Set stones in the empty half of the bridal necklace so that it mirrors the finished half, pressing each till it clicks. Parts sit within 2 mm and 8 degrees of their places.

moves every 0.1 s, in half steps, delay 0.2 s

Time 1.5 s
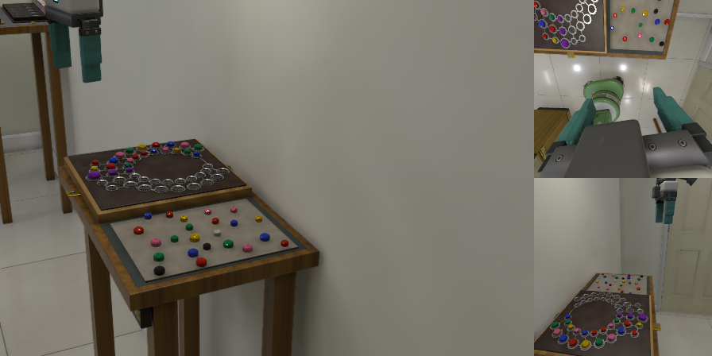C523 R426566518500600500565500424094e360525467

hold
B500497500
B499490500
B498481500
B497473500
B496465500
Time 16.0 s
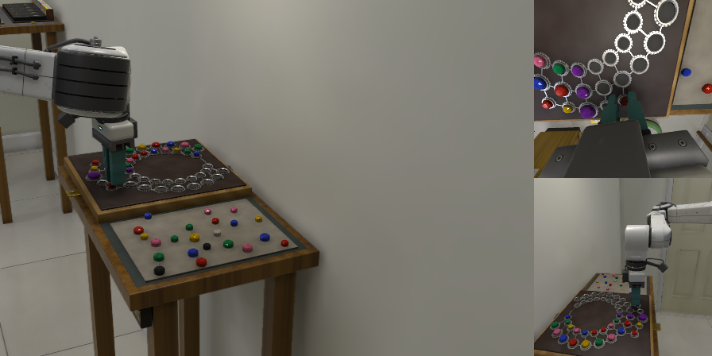C523 R429633563500600500558500419018e442558480

R498500500
hold
hold
hold
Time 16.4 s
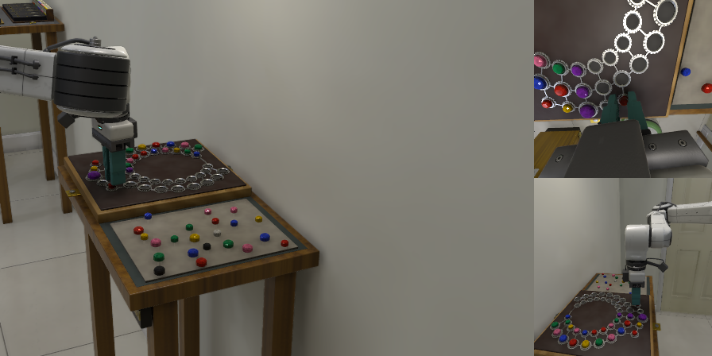C523 R429633563500600500558500419015e442558479

hold
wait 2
R500502500
R500506500
R500512500
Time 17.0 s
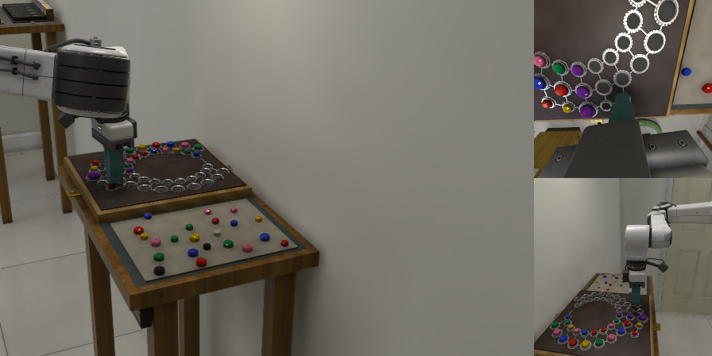C523 R429633563500600500558500419000e442558480

R500518500
R500524500
R500528500
R500518500
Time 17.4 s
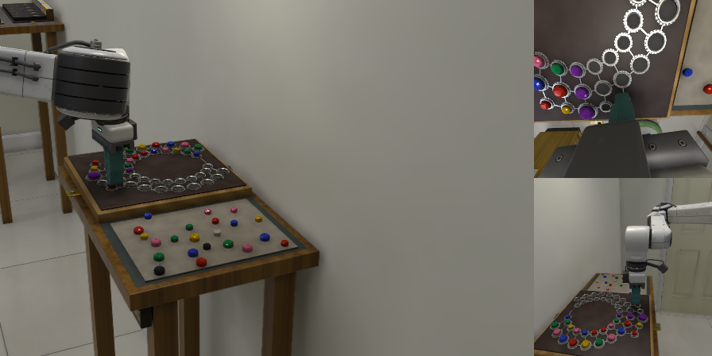C523 R429634563500600500558500419000e442559480

R500506500
R500504500
hold
hold
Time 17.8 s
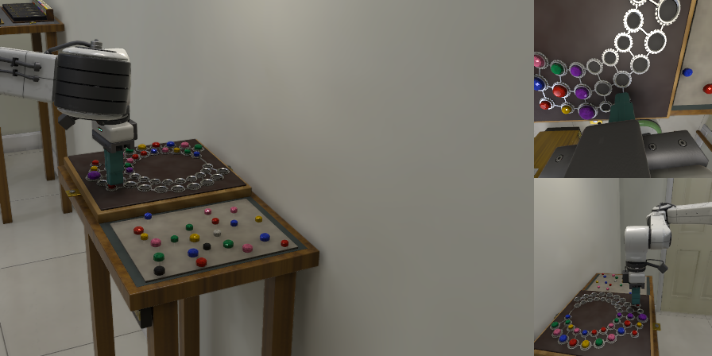C523 R429634563500600500558500419000e442559480

R500492500
R504482500
R524478493
R550480486500500498521
R575486482e491480474
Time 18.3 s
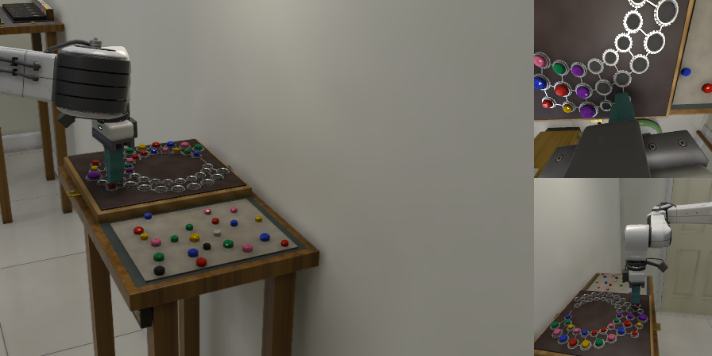C523 R429633563500600500558500419000e442558479

R593492477502500498500e489484472
R605496473e489490474
R607496470502500496500e491496480
R607500472e496500488
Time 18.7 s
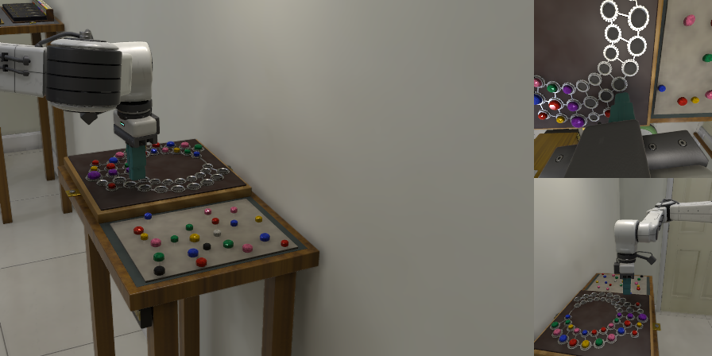C523 R443630560501600501558500419000e440554475

R607502472502500496500e498502494
R607508472e502510504
R605508473e504510510
R605508473502500496500e506510514
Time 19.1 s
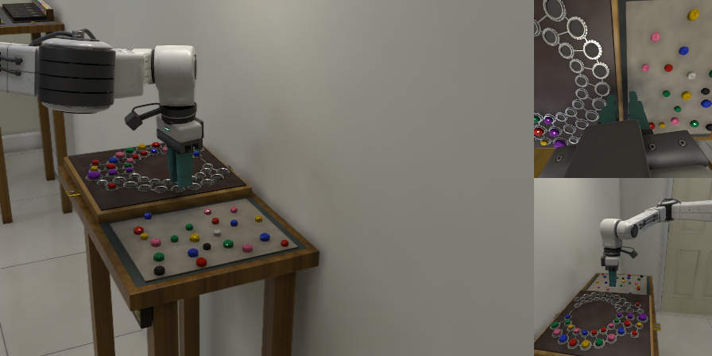C523 R466629554502600502558500419021e439554472

R605514473e509516520
R599516475502500496500e511516526
R587524479
R566524484
